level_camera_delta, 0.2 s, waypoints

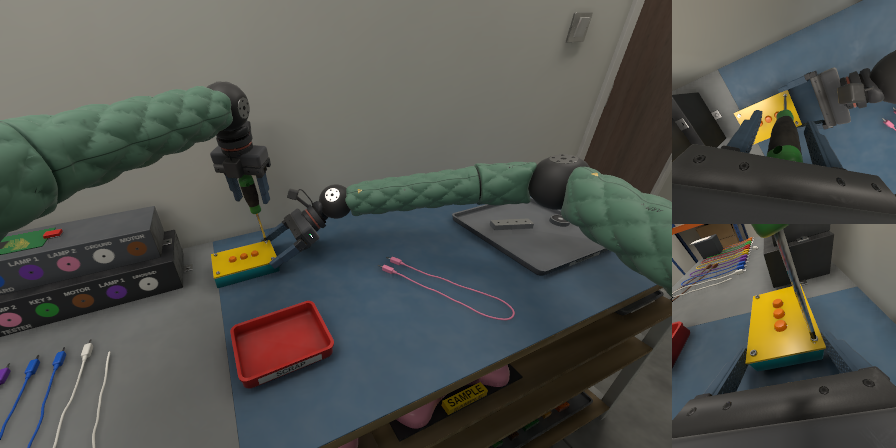R -183 454 646, -81 47 -34, -39 0 92, 100. L -208 305 655, 3 98 18, 97 2 -23, 60. Base. Camera 487, -2 51 86, 100 4 0

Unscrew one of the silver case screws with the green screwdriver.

R500500500500500500488 L500501498503540507500 B500500500
